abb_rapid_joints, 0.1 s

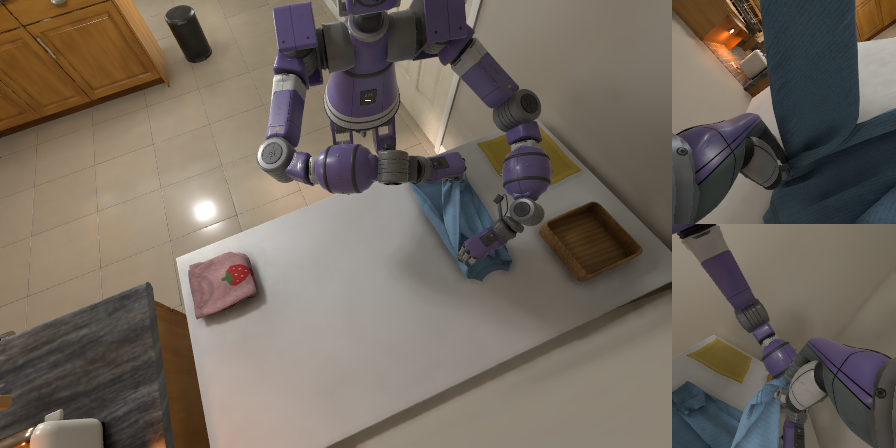R joints 90 21 -74 96 105 -45 -34, 413 159 1100, -5 42 -90, -9 90 43, 0, tips 18 41 123, 16 57 125, 7 45 63, -11 43 56. L joints 68 43 -64 61 -65 53 102, 545 211 853, 7 -17 -98, -35 92 -18, 0, tips 16 -40 123, 17 -56 124, 7 -45 63, -10 -43 56. Torso joints 493. Base. Camera 888 -149 1833, -47 -2 -88, 13 99 -9
T_ROB_R: MoveAbsJ [90.3,20.7,-73.7,96.4,105.1,-45.5,-33.8], vmax, fine, tool0;
T_ROB_R: g_MoveTo 0.0;
T_ROB_R: Set_thumb [17.6,41.4,122.6];
T_ROB_R: Set_index [16.3,56.9,124.6];
T_ROB_R: Set_middle [6.5,45.0,62.7];
T_ROB_R: Set_ring [-10.5,43.3,56.2];
T_ROB_L: MoveAbsJ [67.7,43.2,-64.0,60.8,-64.7,53.0,101.9], vmax, fine, tool0;
T_ROB_L: g_MoveTo 0.0;
T_ROB_L: Set_thumb [15.8,-40.4,122.8];
T_ROB_L: Set_index [16.6,-55.5,124.4];
T_ROB_L: Set_middle [6.9,-45.0,63.1];
T_ROB_L: Set_ring [-10.0,-43.4,55.6];
Set_torso [492.6];
Set_base [0.0,0.0,0.0];

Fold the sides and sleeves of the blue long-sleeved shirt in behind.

T_ROB_R: MoveAbsJ [90.6,20.0,-73.4,96.0,105.2,-45.5,-33.6], vmax, fine, tool0;
T_ROB_R: Set_thumb [19.6,72.1,105.6];
T_ROB_R: Set_index [22.5,24.9,106.0];
T_ROB_R: Set_middle [6.4,44.8,63.4];
T_ROB_R: Set_ring [-10.8,42.6,56.2];
T_ROB_L: MoveAbsJ [67.5,42.9,-63.4,59.8,-63.8,53.7,100.8], vmax, fine, tool0;
T_ROB_L: Set_thumb [19.8,-72.4,105.6];
T_ROB_L: Set_index [22.5,-24.5,106.1];
T_ROB_L: Set_middle [6.9,-45.1,63.1];
T_ROB_L: Set_ring [-10.0,-43.5,55.6];
